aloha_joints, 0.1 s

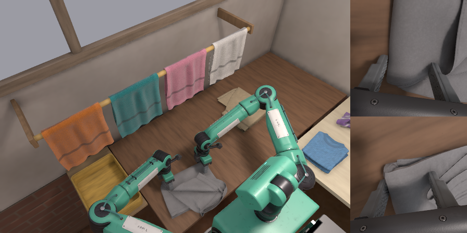R joints 107 30 -117 117 -76 64 1, 458 -80 22, -12 8 -99, -97 20 13, 58. L joints 99 35 -108 110 101 -77 -29, 499 121 20, -14 -2 -99, -97 19 14, 61. Torso joints 464. Base. Camera -29 412 1258, 54 -37 -76, -60 -80 -4
[1.725, 0.609, -1.884, 1.924, 1.758, -1.343, -0.505, 0.56, 1.868, 0.519, -2.037, 2.035, -1.331, 1.122, 0.010, 0.53, 0.464, 0.000, 0.000, 0.000]

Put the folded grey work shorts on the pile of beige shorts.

[1.719, 0.611, -1.887, 1.926, 1.751, -1.338, -0.505, 0.52, 1.862, 0.516, -2.040, 2.033, -1.339, 1.117, 0.013, 0.53, 0.464, 0.000, 0.000, 0.001]
